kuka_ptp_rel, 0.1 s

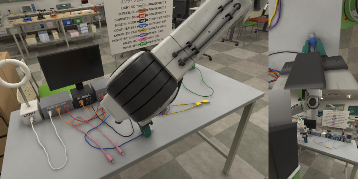R joints -107 74 134 106 -71 -53 82, 505 193 815, 0 -21 -98, -100 -1 0, 26. Torso joints 551. Base. Camera 38 461 1371, 76 -37 -53, -48 -88 -7

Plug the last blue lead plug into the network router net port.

GRIP(0.0)
